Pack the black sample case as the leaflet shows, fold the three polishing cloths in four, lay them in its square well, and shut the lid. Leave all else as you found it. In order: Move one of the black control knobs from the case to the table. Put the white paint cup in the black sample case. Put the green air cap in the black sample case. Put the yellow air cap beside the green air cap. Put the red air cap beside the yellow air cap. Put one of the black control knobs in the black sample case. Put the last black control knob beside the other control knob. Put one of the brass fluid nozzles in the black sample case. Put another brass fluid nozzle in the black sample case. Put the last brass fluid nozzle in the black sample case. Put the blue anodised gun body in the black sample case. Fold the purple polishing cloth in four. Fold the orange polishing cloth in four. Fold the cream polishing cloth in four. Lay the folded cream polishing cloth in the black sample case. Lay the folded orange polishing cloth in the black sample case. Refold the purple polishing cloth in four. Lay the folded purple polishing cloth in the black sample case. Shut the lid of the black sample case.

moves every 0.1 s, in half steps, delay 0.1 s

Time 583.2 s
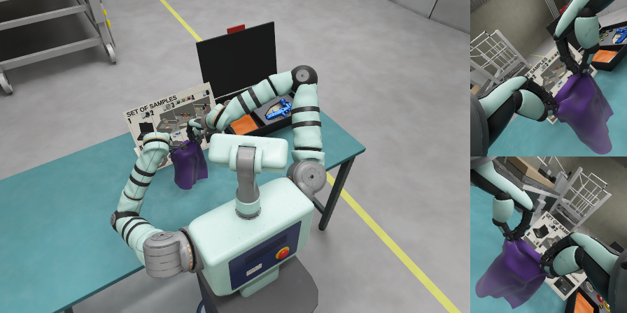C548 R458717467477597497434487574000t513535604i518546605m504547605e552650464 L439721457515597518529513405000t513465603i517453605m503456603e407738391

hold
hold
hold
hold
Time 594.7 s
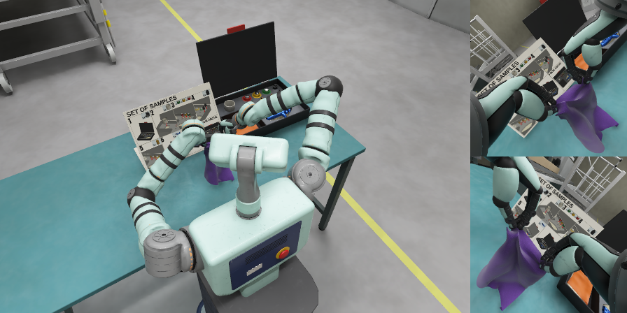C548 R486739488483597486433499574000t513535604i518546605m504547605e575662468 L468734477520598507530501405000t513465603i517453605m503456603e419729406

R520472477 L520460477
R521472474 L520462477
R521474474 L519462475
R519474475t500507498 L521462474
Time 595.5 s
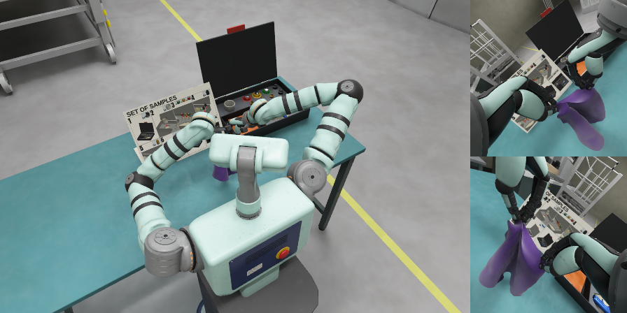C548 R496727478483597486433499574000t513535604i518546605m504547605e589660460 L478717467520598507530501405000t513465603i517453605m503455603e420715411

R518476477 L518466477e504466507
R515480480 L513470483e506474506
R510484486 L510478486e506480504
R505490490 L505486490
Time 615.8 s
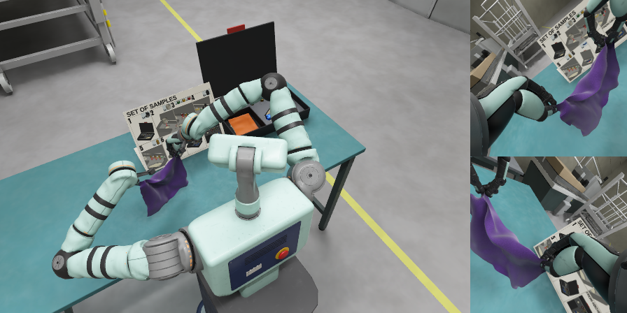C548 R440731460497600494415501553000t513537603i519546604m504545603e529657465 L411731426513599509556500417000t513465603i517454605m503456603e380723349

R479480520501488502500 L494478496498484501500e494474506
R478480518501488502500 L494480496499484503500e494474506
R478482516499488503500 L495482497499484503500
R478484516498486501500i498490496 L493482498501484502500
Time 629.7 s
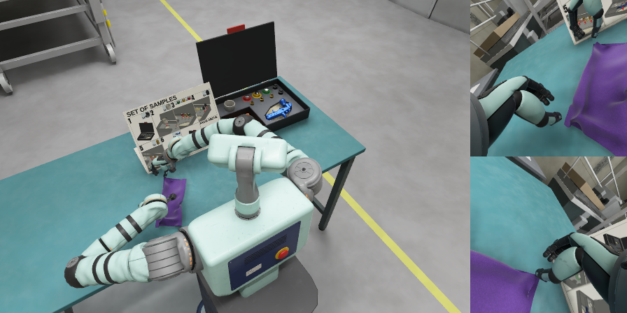C548 R417777472494600493404497529026t512520604i518558605m504559605e508701466 L417777421510599510586496449025t512479604i518442605m503442605e385736347

hold
hold
hold
R513494500498510501500i500501500e497482499 L498494513500512500500t501501500i500499500m500499500
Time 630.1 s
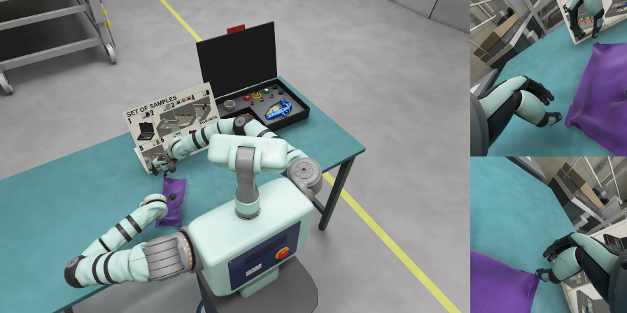C548 R417777472494600493404497529026t512520604i518558605m504559605e508701466 L416777421510599510586496449025t512479604i518442605m503442605e385736346

R522492501498520501500t500499500 L492492528502522499500
R524490503498522501500 L491490530502524499500
R526490502498524501500m500501500 L491490530503524501500t500501500
R528492501498524501500 L492490532502524499500
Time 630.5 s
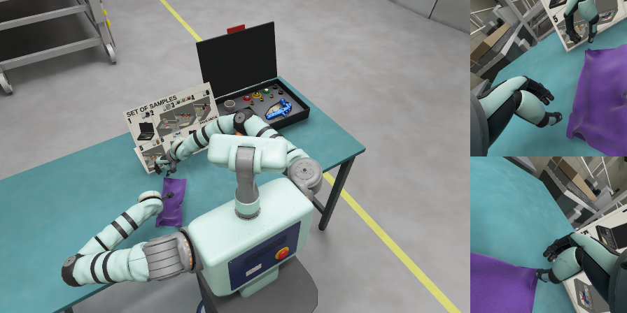C548 R421776472493599492409497542027t512520604i518559605m504559605e509695466 L414776427512599509577497436026t513480604i518441605m503441605e384733347

R526492502498524501500 L491490530502524499500m500499500
R525490504499524503500 L491488530502524499500
R524490503499522503500t500499500i500501500 L489488531502524499500t500501500i500499500
R526490502496522501500 L489490531502524499500
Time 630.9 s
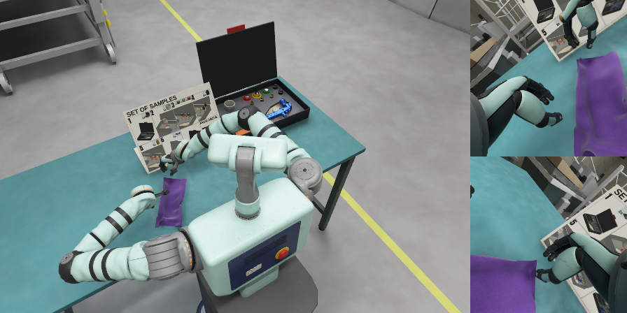C548 R426774473490599493419496558027t512520604i518559605m503560605e512693469 L412774434514599507564497423027t513481604i518441605m503440605e383730348

R526492502496524501500m500501500 L491492530502522499500
R524492503498524501500 L491490530502522499500
R524492503498522501500t501499500 L493490530502524499500t500501500
R524492503498522501500 L494492532502524499500
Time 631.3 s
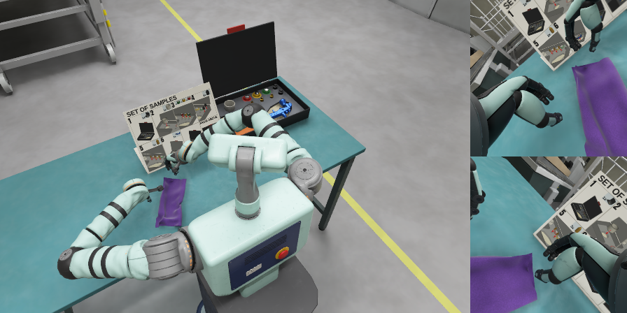C548 R431773474487599492431497572029t512519604i518560605m503560605e515692471 L409773441515599505549497413029t513481604i518440605m503440605e382728350

R521494499498522501500 L496494531502524499500
R518498496498520501500 L504498530502524499500
R515502495498518501500e495500497 L509502528502524499500
R512506492498516501500e490500495 L514504529502524499500
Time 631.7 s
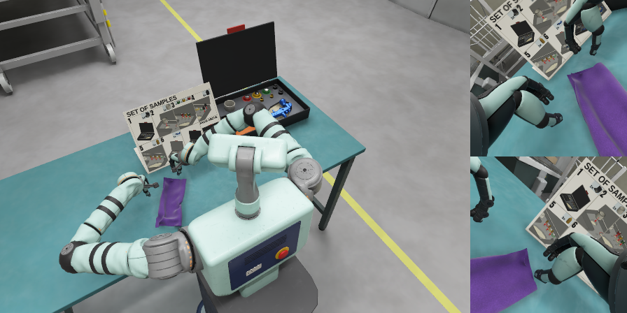C548 R434773474485599493443497582030t513518604i518560605m503561605e517691471 L409773448517599503531497405029t513482604i518440605m503440605e382727354

R511508490498516501500 L518506528502522499500
R511508490500516500500 L518506528502522499500
R511506490500514500500 L516506528502524499500
R511506490498514501500 L518508528502524499500
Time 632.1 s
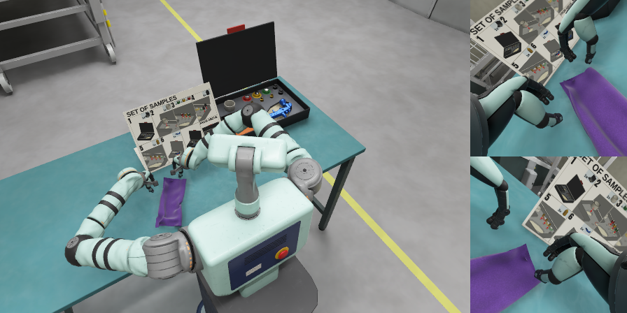C548 R436775472484599494454498589030t513518604i518560605m503561605e515691470 L412775455518598501513498401029t513482604i518440605m503440605e384728360

R511508490498516501500 L518506530502524499500
R510508492498516501500 L518506530502524499500
R510506492498516501500 L518506528502524499500
R511506490498516501500 L516506528502524499500
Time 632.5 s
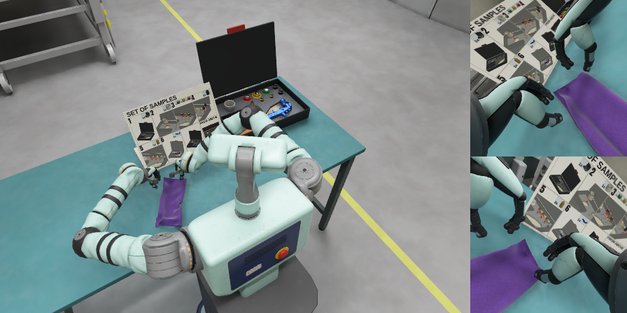C548 R438777471483598494463499593030t513518604i518560605m503561605e514693470 L415777460519598498497499400029t513482604i518440605m503440605e386730367

R511508490500514500500 L518506528502522499500
R510506491500512500500 L516506524502520499500
R508504493498512501500 L511504520502516499500
R507502496498508501500 L509502514500512500500
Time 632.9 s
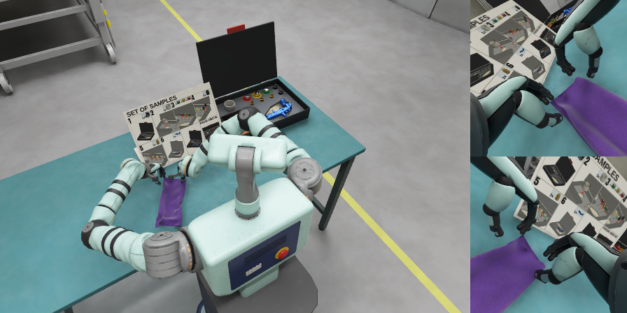C548 R440779469482598495475500597030t513518604i518560605m503561605e512694469 L418780467519598496478500403029t513482604i518440605m503440605e390731374

R505500496500506500500 L509500510501508502500
R503500497
hold
L502496499500500500500
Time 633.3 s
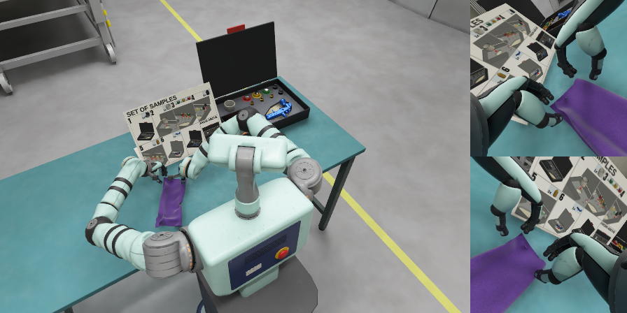C548 R440780469482598496479500598030t513518604i518560605m503561605e511695468 L419780469518598495473500404029t513482604i518440605m503440605e392732377

hold
hold
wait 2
R504500494501500504500 L506502494501500497500
R507504489504500505500t500501500 L511506488503500497500i500501500
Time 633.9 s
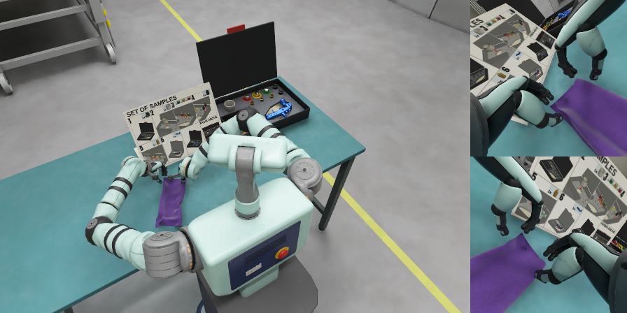C548 R440780469482598496479500598030t513518604i518560605m503561605e511695468 L419780469519598495473500404029t513482604i518440605m503440605e392732377

R507508489503500503500m500499500 L513506487503500497500t500499500
R507508489503500503500 L515506487503498497500t500500501
R505506490504500505500t500504500i500498500m500498500 L513506489503498497500t500496500i500503500m500501500
R504508492t500501500i500499500m500499500 L510506492501500496500t500499500i501500500
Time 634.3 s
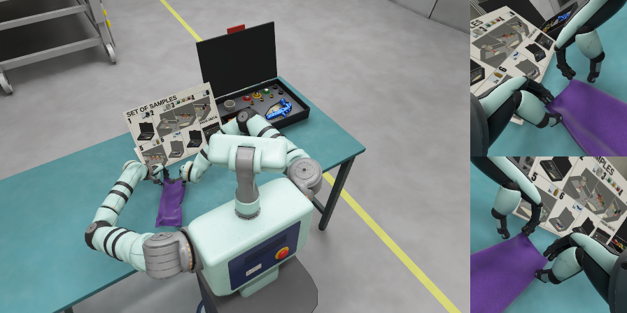C548 R441782467479598498479497598029t513519604i518560605m503560605e511696468 L421782467521598497473503404029t513482604i518441605m503440605e392734374

R503508495501500502500 L505508496i500499500
R502508499 L502510499i500499500
R501508504 L501508502
R499508504 L501508504
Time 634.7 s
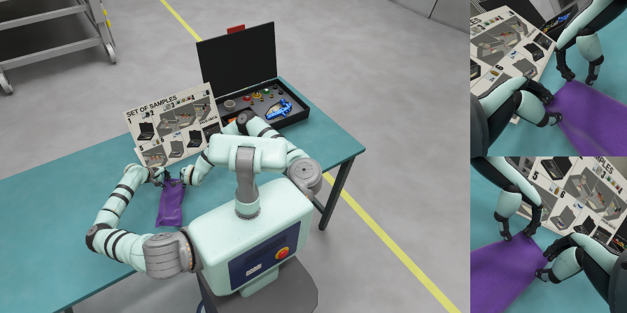C548 R441784466477597499479496598026t513520604i518559605m504559605e511699468 L422785466523597498474504404027t513480604i518441605m503441605e392736374

R497508505 L499508504
R499508504 L499508503
R499508503 L499506503
R499506503 L499506503
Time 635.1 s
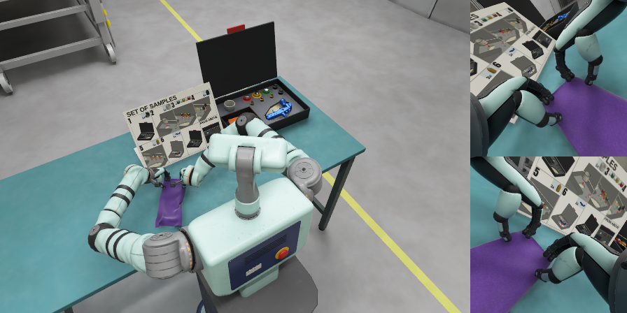C548 R440787467477597499479496598026t513520604i518559605m504559605e510701468 L422787467523597498473504404027t513480604i518441605m503441605e393737375

R501502502 L501504502
R503500501 L503500501
R502500499 L502498499
hold
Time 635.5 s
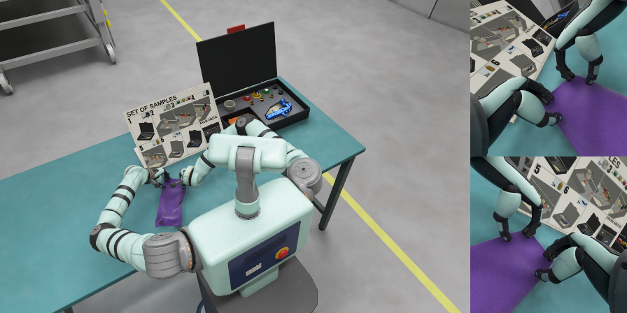C548 R440788468477597499479496598026t513520604i518559605m504559605e510702468 L421789468523597498474504404027t513480604i518441605m503441605e394738375

R502496499
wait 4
R502496499
hold
hold
R502498499
L504500499
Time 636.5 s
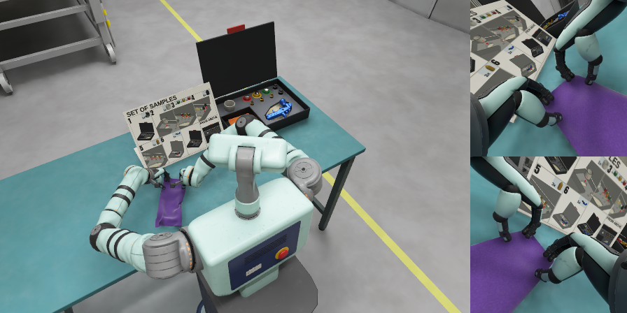C548 R440789468477597499479496598026t513520604i518559605m504559605e510702468 L421789468523597498474504404027t513480604i518441605m503441605e394738375

R502500499
hold
R502498499 L502500499
R502500499
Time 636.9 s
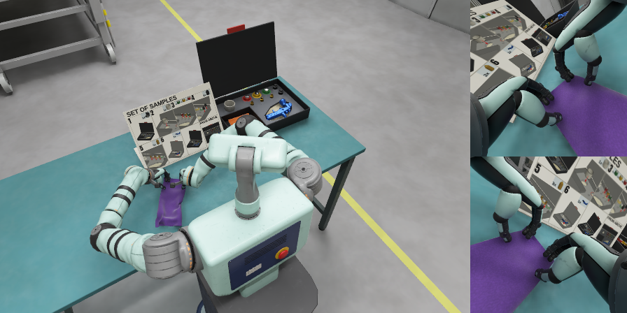C548 R440789468477597499479496598026t513520604i518559605m504559605e510703467 L421789468523597498474504404027t513480604i518441605m503441605e394738375

L504500499
R501498497 L504500499
R501500497 L504500499
hold
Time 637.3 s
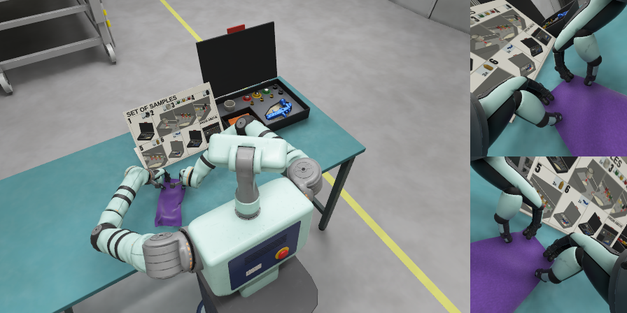C548 R439789468477597499479496598026t513520604i518559605m504559605e510703467 L421790468523597498473504404027t513480604i518441605m503441605e395738375

hold
hold
hold
R502498499503502501500 L503500497503500501500m501499500
R502498499504502501500 L503502497506500500500
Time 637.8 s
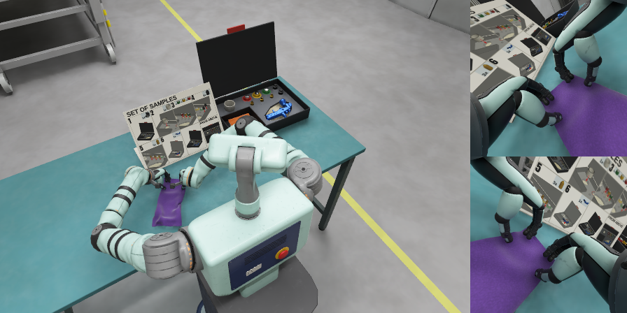C548 R439790468477597499479496598026t513520604i518559605m504559605e510704467 L421790468523597498474504404026t513480604i518441605m503441605e395738375

R501500497504500501500 L502500499506500498500
L502502499m500499501
R502500499 Lm500500501
R503502501 Lt500501500
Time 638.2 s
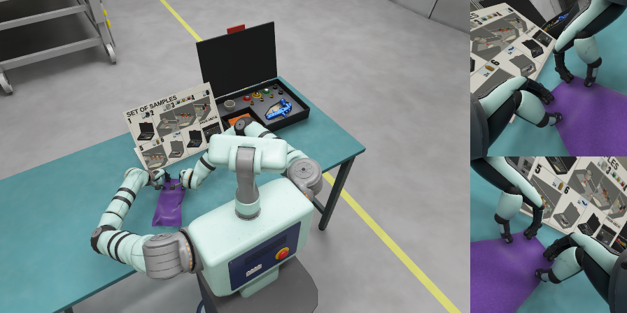C548 R439790468476597502480493598026t513520604i518559605m504559605e509704467 L421790468524597501474507404027t513480604i518441605m504441605e395739374

R502502499t500502500i500499500m500499500 L504504499t500498500i500502500m499501500
Rt500510498i500494499m500497499 L503504497t501490498i500507498m500503499
R501502497t501516496i499490498m500494499 Lt501483496i499511497m500506498
R503500497t501517495i499489497m500494498 L501502497t501483495i499511497m500506498
R503500497t501512496i500492498m500494499 L501500496t501488496i500508498m500505499
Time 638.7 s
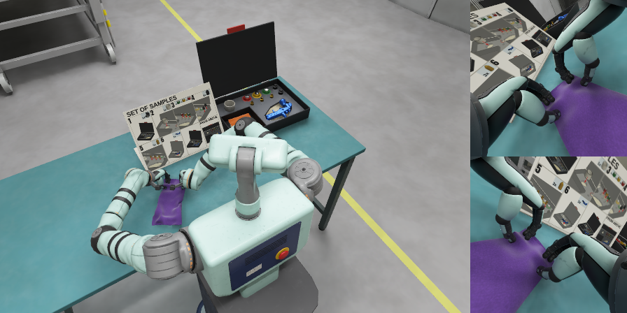C548 R439790468476597502480493598018t513525604i518555605m504557604e509705467 L422790468524597501473507404018t513475603i518446604m504443605e395740374

Rt500507497i500494498m500495499 L500500494t501493498i500506499m500504500
R503500495 L501502496
R503500495t500506499i500495499m500496500 L503504495t501493497i500506498m500504499
Lt501492497i500507498m500505499
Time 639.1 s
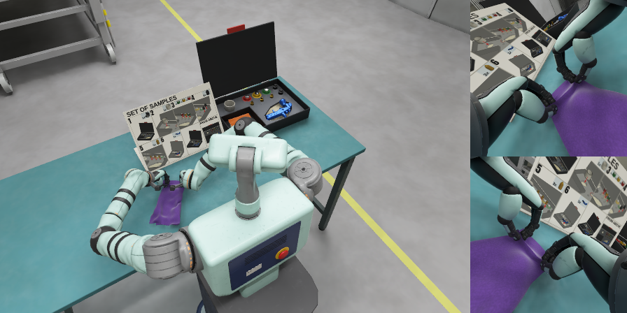C548 R439790467476597502480493598001t514537600i517548603m504552603e509705466 L422790467524597501473507404002t514465601i517452603m504448604e395740373

R501502496t500507498i500494498m500495499 L501504496
R503504495t500508497i499493498m500494499 Lt500492497
L501504496t500491497i499508498
R503504495t500509497 L500504494i499508497m500504499
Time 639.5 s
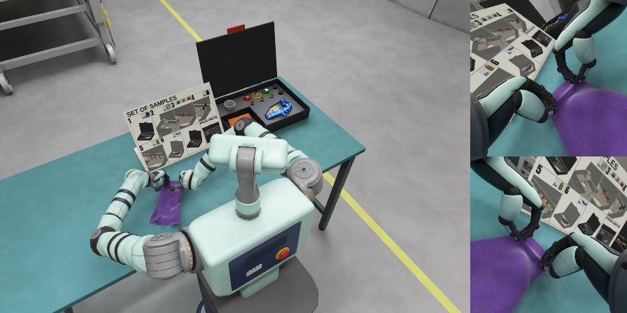C548 R439790467476597502480493598000t514537601i518547603m504551604e509705466 L422790467524597501474508404001t514465601i518453604m504450603e394740373

R503504495i500493497m500494498 Lt500490496
Rt501510496i500492497m500493498 Li500509497m500504499
R503502497
hold
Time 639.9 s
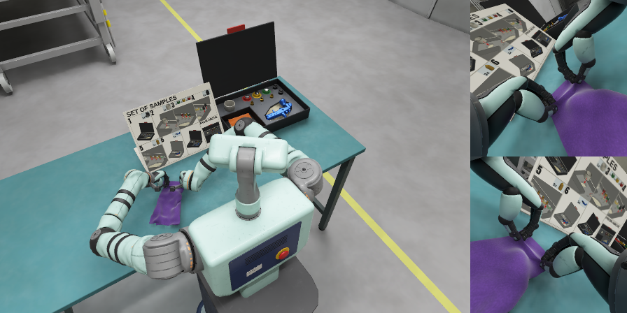C548 R440790466476597503480492598000t514537602i517546603m503551605e509705466 L422790466524597501474508404000t514465602i517453604m504451604e394740372

Ri500494498 Lt500489496m500504499
Rt501508497m500498500 L501506496
Ri499492497 Lm500504499
Rm500498500 Li498509497m500505499
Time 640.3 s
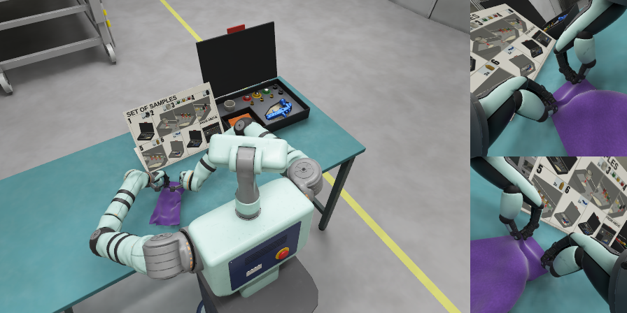C548 R440790466476597502480493598000t513540601i518546604m503545603e509705466 L421790466524597501474508404000t514465602i518453604m504451604e394740372

Rt502509496m500497499 Lt500488495
Ri500491496 Li499510496
Lm500505498
R502500499
Rt500494503i500501501m500501502
Rt500496503i500499501m500499502
hold
Rt500501501i500496500m500498501
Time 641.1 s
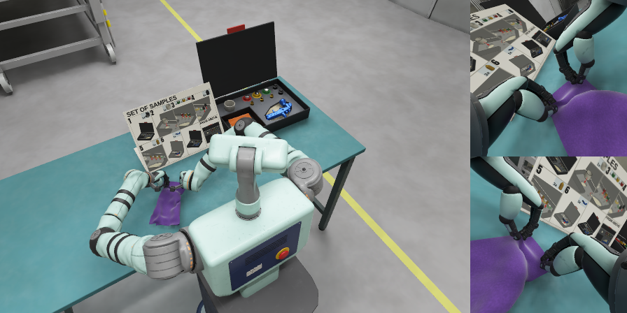C548 R440790466476597502480493598000t512536603i518546605m503543604e509705466 L422790466524597501473508404000t514465602i518453604m503452604e394740372

Rt500503501i500495500m500497501
R502500499t500496500i500501500m500505501 L499506498
R501496497i500502499m500506501 L499504498497500499500
R501492497t500495499i500502499m500507501 L499502498497500497500
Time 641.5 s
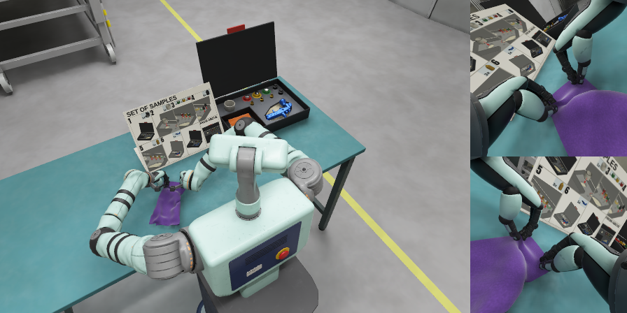C548 R440790466476597502480493598000t513535605i518545606m504543604e509705466 L421790466524597501474508404000t514465602i518453604m503452604e394740372

R502488499i500503499m500506501 L501502497497500497500
R501486497t500496500i500505500 L501502497499500496500
R501486496501502497500t500496500i500504500m500502500 L501502497499500496500
R500488494501504497500t500495500i500505500m500503499
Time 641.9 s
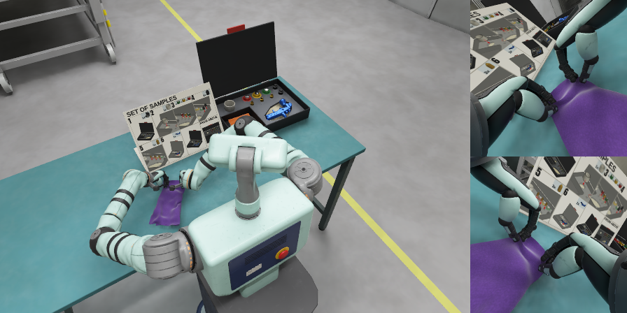C548 R440788466477597502480493598007t512530604i518549605m504550606e509703467 L421790466527596500474507404000t514465602i518453604m503452604e394740373

R499490492501506497500t500496500i500504500 L501500497497500499500
R499490492501506496500t500496500i500504500m500504500 L501500497497500497500
R500490494499506496500t500495500i500505500m500504500 L502502499499502496500
R502490493499504496500t501495500i500505500m500504500 L502500499499502496500
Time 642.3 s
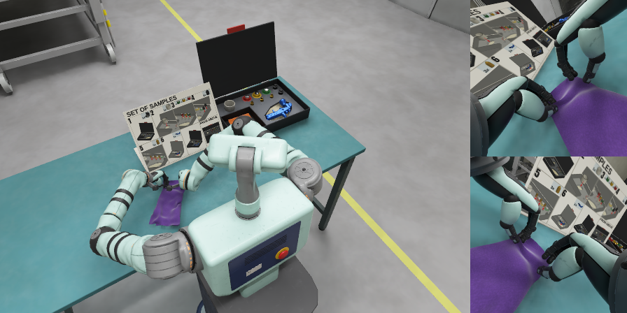C548 R439786464480598504484493598016t512525604i518554605m503554605e507702465 L421790466529596498474506404000t514465602i518453604m503452604e394740373

R502492493501504496500t501495500i500505500m500505500
R501494496501504497500 L502502499499500498500
R501500497t500498500
R501504497 L503500497
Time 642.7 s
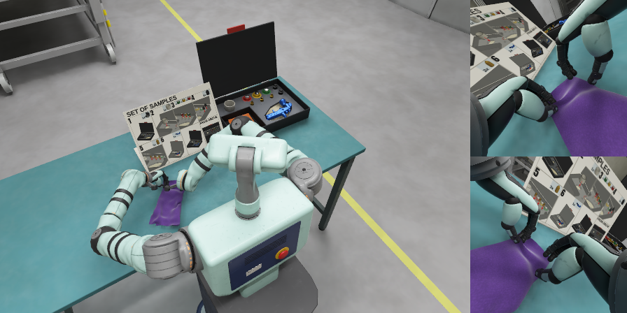C548 R439785463482598504487493599026t513520604i518559605m503559605e505701464 L421790466531595498473507404000t514465602i518453604m503453604e395740373

R502506499
R502508499
R502508499
R502508499
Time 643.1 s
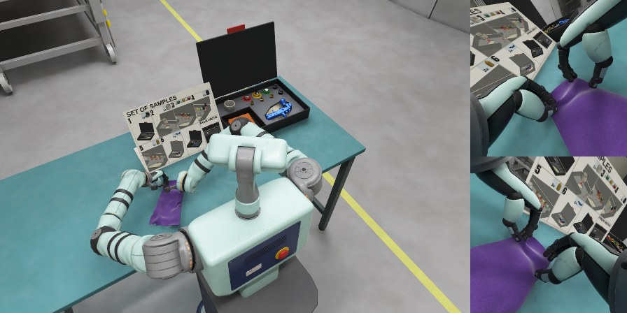C548 R439787463482598504487493599027t513519604i518559605m503560605e505703464 L421790466531595498473507404000t514465602i518453604m503453604e395740373

R504506499
R504504499
R502502499
R502500499
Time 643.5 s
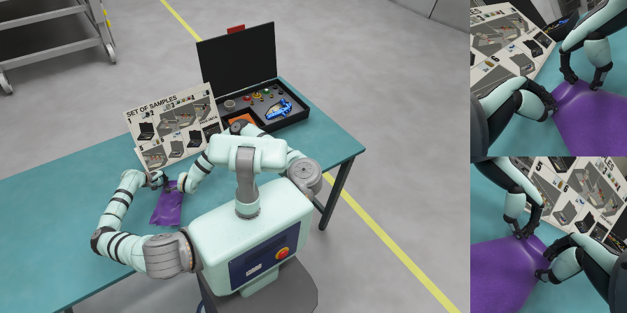C548 R439789463482598504487493599027t513519604i518559605m503560605e505704463 L421790466531595498473507404000t514465602i518453604m503453604e395740373

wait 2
R502498499
R502500499
R502500499
R502500499
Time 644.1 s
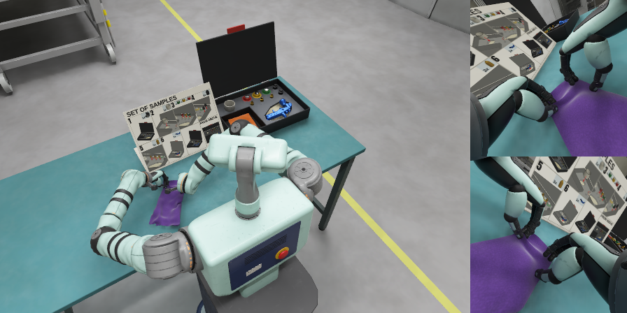C548 R439790463482598504487493599027t513519604i518559605m503560605e505705463 L421790466531595498473507404000t514465602i518453604m503453604e395740373

R502502499
hold
hold
R500502500
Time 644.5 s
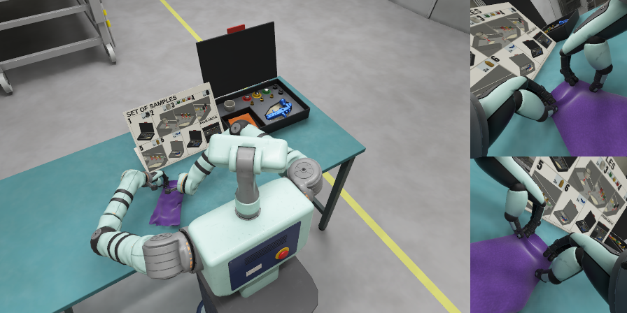C548 R439790463482598504487493599027t513520604i518559605m503560605e505705463 L421790466531595498473507404000t514465602i518453604m503453604e395740373

hold
Rt500499501
R503504501t500498501
hold
hold
R502502499
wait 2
R503494501t500497500
R503490503
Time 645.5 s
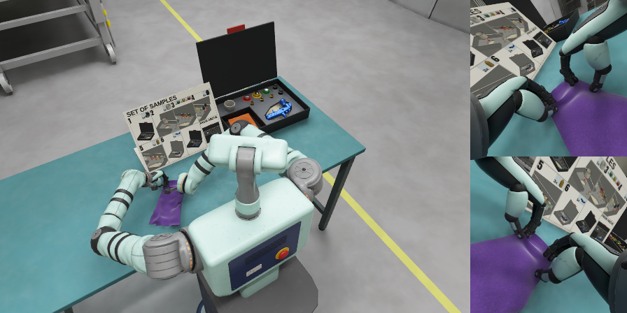C548 R439790463482598504486494599027t513520605i518559605m503560605e505705463 L421790466531595498473507404000t514465602i518453604m503453604e395740373

R503488508t500499500
R502490512t500501500
R504494511498500501500
R504496511
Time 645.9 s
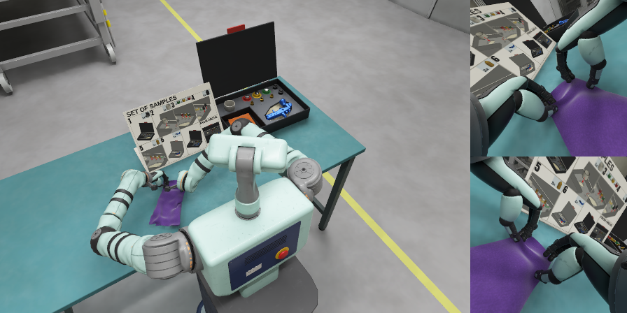C548 R439788465482598504487494599029t512518605i518559605m503560605e506704464 L421790466531595498473507404000t514465602i518453604m503453604e395740373

R503500509
R502502506
R503502501
R502504499
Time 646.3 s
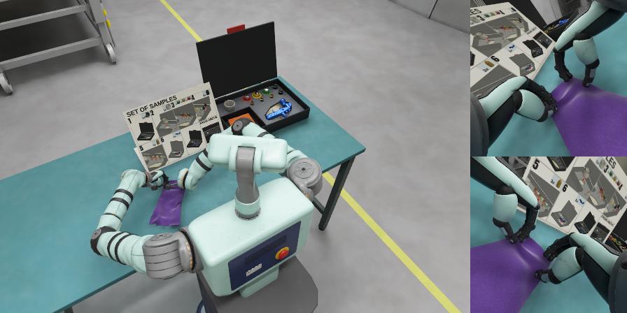C548 R439789467482598503487494599028t513519605i518559605m503560605e507704465 L421790466531595498473507404000t514465602i518453604m503453604e395740373

hold
R504500499
hold
R502498499
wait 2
